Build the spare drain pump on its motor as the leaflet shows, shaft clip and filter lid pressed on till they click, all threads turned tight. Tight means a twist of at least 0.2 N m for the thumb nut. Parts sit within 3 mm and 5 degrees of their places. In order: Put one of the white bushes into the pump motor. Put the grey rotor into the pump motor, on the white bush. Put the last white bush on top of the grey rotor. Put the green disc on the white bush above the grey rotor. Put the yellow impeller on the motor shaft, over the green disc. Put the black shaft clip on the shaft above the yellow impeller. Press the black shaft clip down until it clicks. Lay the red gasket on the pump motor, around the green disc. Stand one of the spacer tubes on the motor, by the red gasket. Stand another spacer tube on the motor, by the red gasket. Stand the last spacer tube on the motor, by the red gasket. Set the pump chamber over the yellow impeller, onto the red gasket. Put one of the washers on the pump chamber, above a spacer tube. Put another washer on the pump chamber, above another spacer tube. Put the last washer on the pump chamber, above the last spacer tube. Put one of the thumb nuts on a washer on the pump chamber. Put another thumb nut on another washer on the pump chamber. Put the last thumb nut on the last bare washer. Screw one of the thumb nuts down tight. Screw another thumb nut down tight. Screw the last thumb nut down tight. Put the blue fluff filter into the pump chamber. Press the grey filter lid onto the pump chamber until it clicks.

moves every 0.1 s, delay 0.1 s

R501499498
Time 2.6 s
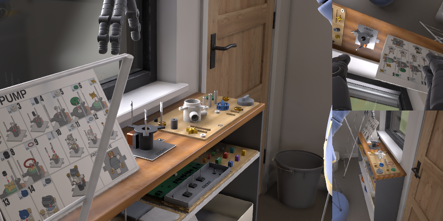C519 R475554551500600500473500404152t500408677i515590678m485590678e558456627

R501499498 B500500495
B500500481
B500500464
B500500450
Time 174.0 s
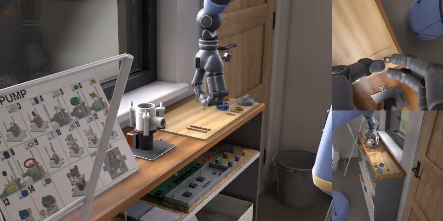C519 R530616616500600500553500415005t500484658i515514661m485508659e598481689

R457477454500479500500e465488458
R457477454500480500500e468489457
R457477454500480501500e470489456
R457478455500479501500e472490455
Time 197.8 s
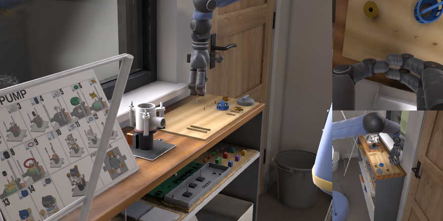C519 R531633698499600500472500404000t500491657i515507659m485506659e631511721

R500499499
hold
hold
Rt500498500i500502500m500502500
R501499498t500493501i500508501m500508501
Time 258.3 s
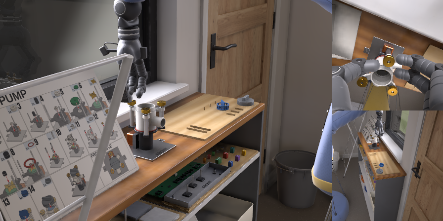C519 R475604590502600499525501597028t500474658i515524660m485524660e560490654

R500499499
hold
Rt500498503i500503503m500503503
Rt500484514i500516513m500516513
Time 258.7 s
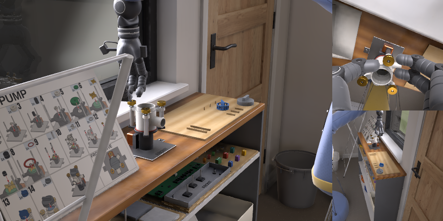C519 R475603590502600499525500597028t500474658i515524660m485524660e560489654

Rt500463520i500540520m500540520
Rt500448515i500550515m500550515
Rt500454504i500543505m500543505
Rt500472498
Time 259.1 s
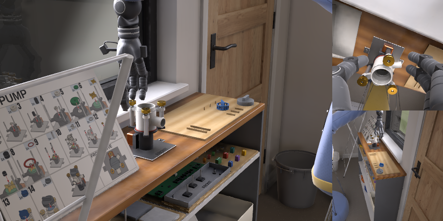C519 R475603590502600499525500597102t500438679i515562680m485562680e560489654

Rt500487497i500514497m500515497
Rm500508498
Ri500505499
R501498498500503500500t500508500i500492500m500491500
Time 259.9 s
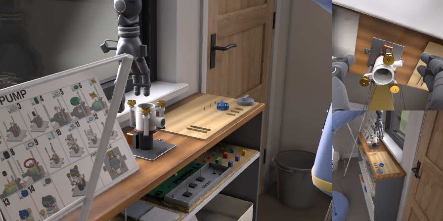C519 R476602590501600500534500594135t500421677i515578678m485577678e560490654

R501493498501513501500t500505500i500489500m500488500e503490494
R500495498500508501500t500506500i500488500m500488500e502494496
R500498498500503500500t500507500i500489500m500488500
R500499499t500508500i500489500m500488500
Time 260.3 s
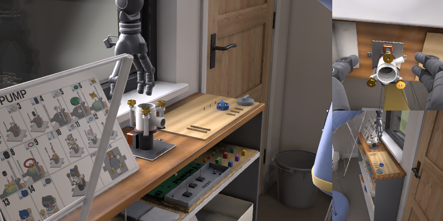C519 R476600590500600500552500586113t500428677i515565678m485563678e562486653

Rt500509500i500488500m500488500
Rt500509500i500488500m500488500
Rt500509500i500488500m500488500
Rt500509500i500488500m500488500
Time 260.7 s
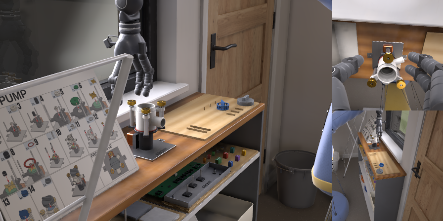C519 R476600590500600500552500585088t500439677i515550678m485549678e562486652

Rt500509500i500489500m500495500
Rt500510500i500495500m500495500
Rt500512500i500496500m500496500
Rt500512500
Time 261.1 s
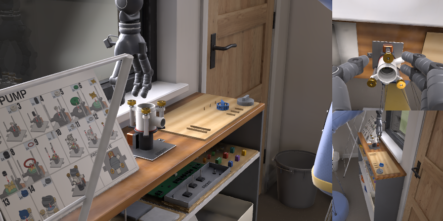C519 R476600590500600500552500585066t500450677i515538678m485539678e562486652

Rt500502499i500496499m500497499
Rt500511498i500489498m500490498
R501502499t500503500i500498500m500498500
R501506499t500512498i500494499m500494499
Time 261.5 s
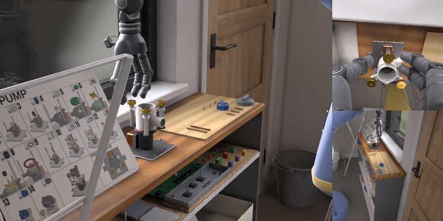C519 R476600590500600500552500585050t500460676i515533677m485533677e562486652

R501510499t500499501i500505501m500505501
R501511499
R507508504
R517503511
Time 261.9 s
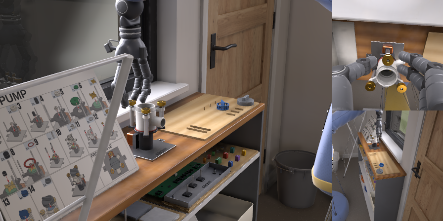C519 R476604590500600500552500585046t500465676i515533678m485533678e561488653

R516500516
R501498516
R491499517t500505499
R492500522t500510498
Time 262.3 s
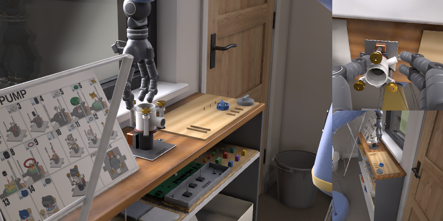C519 R480605595500600500551500586058t500454678i515535678m485535678e564488659

R490500515t500515498
R479499498t500519498
R484499478t500515498
R507499463t500503499
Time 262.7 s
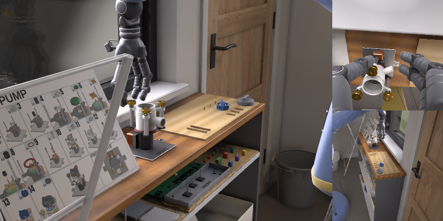C519 R473605600500600499552500585048t500464676i515535678m485535678e562489658

R525499472t500496501
R527498500t500494501e513495515
R515499518
R497499519
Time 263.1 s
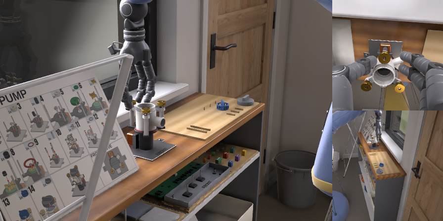C519 R480605592500600501552499585048t500465676i515535678m485535678e563488657

R489500518
R492500522t500510499
R490500515t500514498
R479499499t500518498
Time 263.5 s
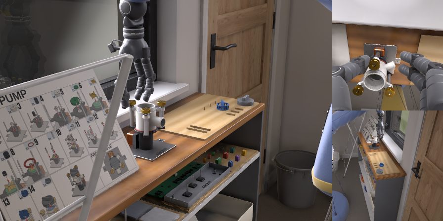C519 R477605599500600500551500586062t500451678i515535678m485535678e564488660

R485499479t500515498
R507499464t500503500
R525499473t500496501
R527498499
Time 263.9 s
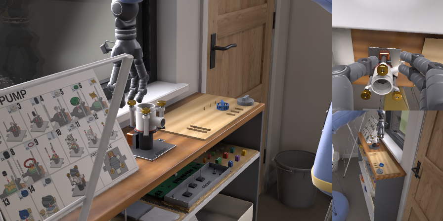C519 R474605593501600500552500585044t500469676i515535678m485535678e560489654

R514499518t500496500
R496500519t500498500
R489500519
R492500522t500509499
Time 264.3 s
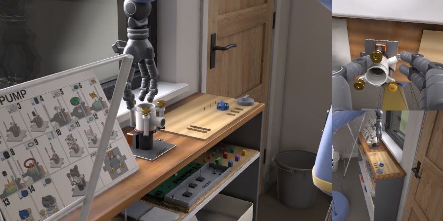C519 R480605595500600500551500586057t500455677i515535678m485535678e564489659

R491500515t500514498
R479499499t500517498
R484499479t500515498
R507499464t500503500e491498484
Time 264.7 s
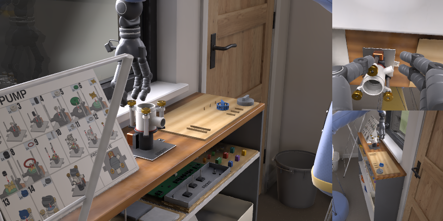C519 R473605600500600500552500585049t500464676i515535678m485535678e562490658

R525499473t500497501
R527498499t500495501
R515499518
R497499519t500498500
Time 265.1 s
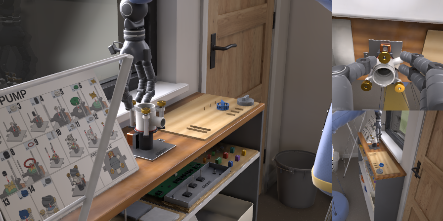C519 R480605592500600501552499585048t500465677i515535678m485535678e563488657

R489500519
R491501523t500509499
R490500515t500513498
R479499498t500517498
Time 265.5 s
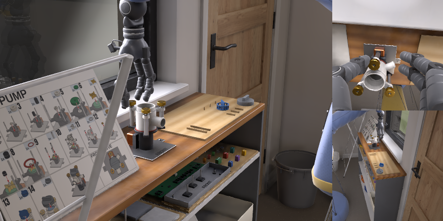C519 R477605599500600500551500586062t500451678i515535678m485535678e564489660

R485499478t500514498
R507499464t500503500
R520498468t500497500
R514498484t500495501
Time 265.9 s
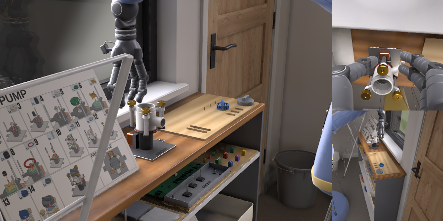C519 R474605593501600500552500585044t500468676i515535678m485535678e560490654

hold
hold
hold
hold
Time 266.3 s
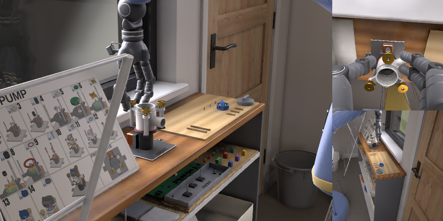C519 R477605589500600500552500585049t500464677i515535678m485535678e560489654

hold
R501498498
hold
hold
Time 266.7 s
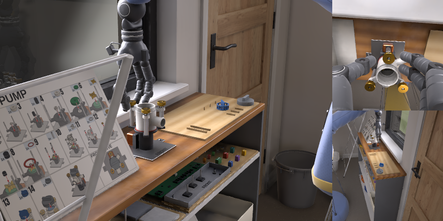C519 R477605589500600500552500585049t500464677i515535678m485535678e560489654

hold
R509499509
R515499519e514497518
R506498521
R492498517
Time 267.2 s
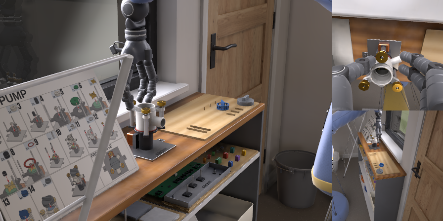C519 R480605593500600500552500585050t500462677i515535678m485535678e563488658

R490500519t500507499
R493501520t500512498
R485500507t500515498
R478499489t500518497
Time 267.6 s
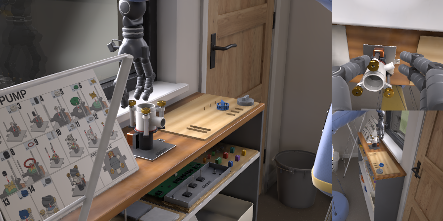C519 R476605600500600500552500586061t500452678i515535678m485535678e564489660

R495499470t500508499
R519499465t500499500
R528499484t500495501
R523499510
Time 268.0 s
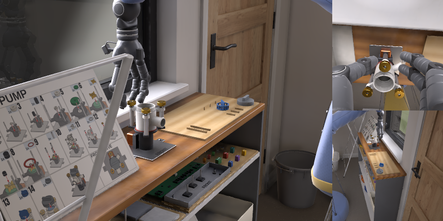C519 R475605591500600500552500585045t500468676i515535678m485535678e561489655

R506499520
R491499518
R489500519t500507499
R492500521t500512499
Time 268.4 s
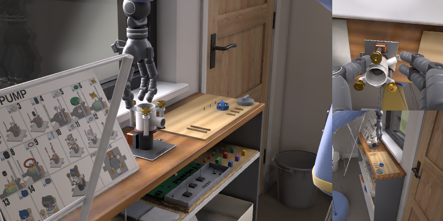C519 R479604596500600500551500586059t500454678i515535678m485535678e564489660

R485500508t500515498
R478499489t500518498e482503476
R495499470t500508499
R518498464t500499500
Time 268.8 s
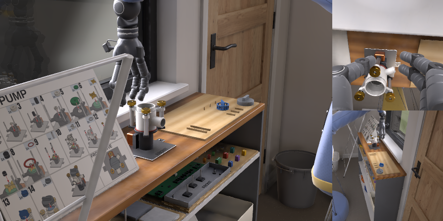C519 R472605599500600499552500585047t500466676i515535678m485535678e561490656

R528499485t500495501
R522498511
R506499520
R491500518
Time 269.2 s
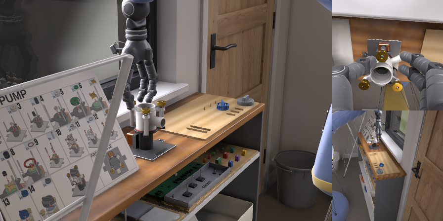C519 R481605593500600501552500585049t500463677i515535678m485535678e563488658

R489501520t500506499
R493500521t500511498
R486499507t500515498
R478499488t500517497
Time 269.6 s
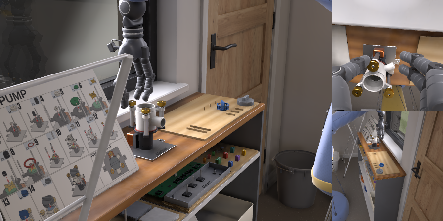C519 R476605600500600500552500586061t500452678i515535678m485535678e564489661

R494499470t500508499
R518499465t500499500
R528498486t500496501e509495509
R522498511t500496501
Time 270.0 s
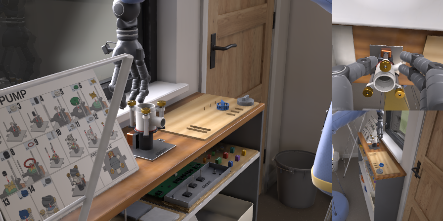C519 R475605591500600500552500585045t500467676i515535678m485535678e560490655

R505499519
R491500518
R489501520t500506499
R493501521t500511499
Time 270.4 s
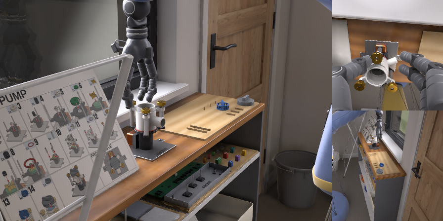C519 R479604596500600500551500586058t500454678i515535678m485535678e564489659

R486500507t500515498
R478499488t500517498
R494498470t500508499
R517499464t500499500
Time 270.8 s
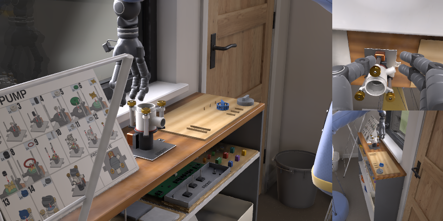C519 R472605599500600499552500585047t500466676i515535678m485535678e561490656

R520499475t500496501
R509498491t500496501
hold
hold
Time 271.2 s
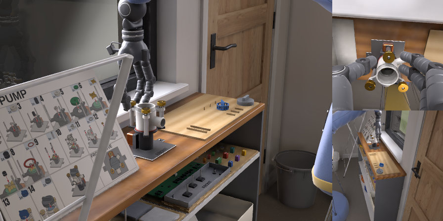C519 R478605589500600501552500585048t500465677i515535678m485535678e560490655

Rt500499500
hold
R505499504
R513499514
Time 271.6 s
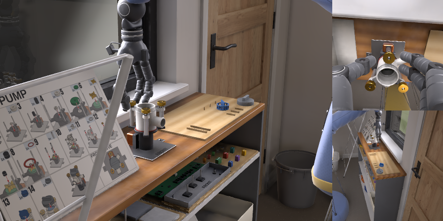C519 R477605589500600500552500585049t500463677i515535678m485535678e560490655

R511499520
R498499518
R490500517e500501501
R492500522t500509499
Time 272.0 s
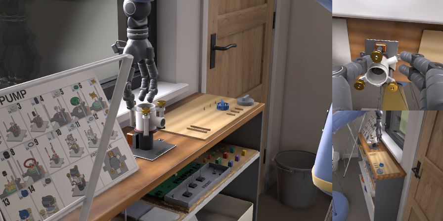C519 R480605595500600500551500586057t500455678i515535678m485535678e563489660

R490500515t500513498
R479499498t500518497
R484499478t500515497
R507499464t500503500
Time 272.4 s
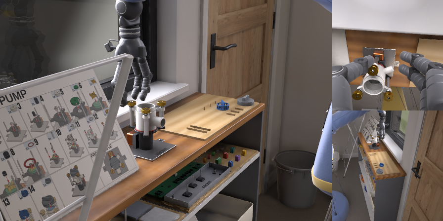C519 R473605600500600499552500585049t500463676i515535678m485535678e562490658

R525499473t500497501
R527498499t500495501
R515499517
R497500519
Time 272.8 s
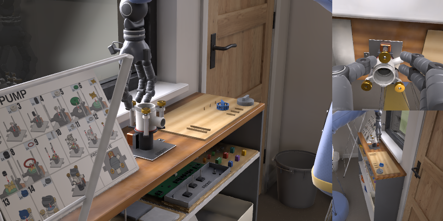C519 R480605592500600501552499585048t500465676i515535678m485535678e562489658

R489500518
R491500522t500508499
R490500515t500513499
R479499499t500516498
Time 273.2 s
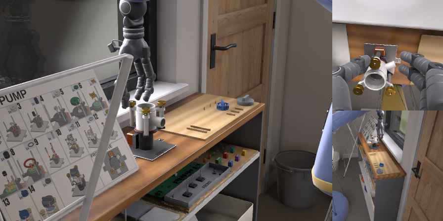C519 R477605599500600500551500586061t500451677i515535678m485535678e564490661

R484499479t500514498e484502476
R507499464t500503500
R525499473t500497501
R527498500
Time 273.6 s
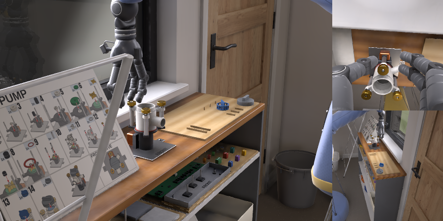C519 R474605593501600500552500585045t500468676i515535678m485535678e560490654

R515499517t500497500
R497499519t500498500
R489500518
R492500522t500508499
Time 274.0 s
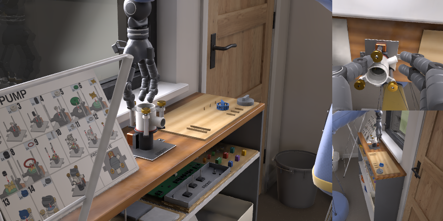C519 R480604595500600500551500586057t500456677i515535678m485535678e563489659

R490500515t500512498
R479500499t500517498
R484499479t500514498
R507499464t500503500
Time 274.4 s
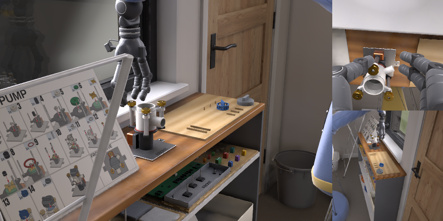C519 R473605600500600500552500585050t500463676i515535678m485535678e562491658

R525499473t500497501
R528498500
R515498518t500497500e512498517
R497500520t500498500e504501507
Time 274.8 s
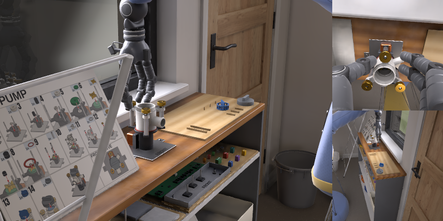C519 R480605591500600501552499585048t500465677i515535678m485535678e562490658

R488500518
R491500522t500508499
R490500516t500512499
R479500499t500516498
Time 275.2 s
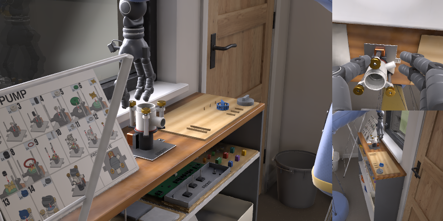C519 R477605599500600500551500586061t500452678i515535678m485535678e564490660

R484499478t500514498
R507499463t500504499
R520498468t500497500
R514498485
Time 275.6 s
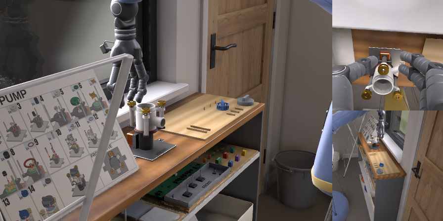C519 R474605593501600500552500585045t500468676i515535678m485535678e560491655

R504499497t500496501
hold
hold
hold
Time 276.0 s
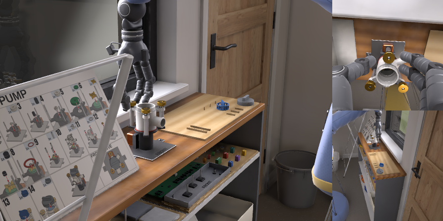C519 R477605589500600500552500585050t500463676i515535678m485535678e560490655

R510498508
R516498518
R506499521
R492499518
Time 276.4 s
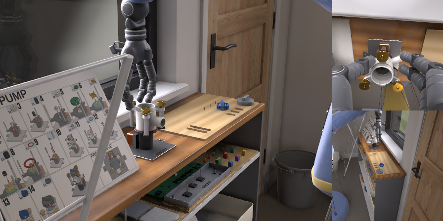C519 R480605593500600500552500585050t500463677i515535678m485535678e563490659

R489500519t500506499
R492501520t500512498e502500503
R485500507t500515498
R478498488t500517498
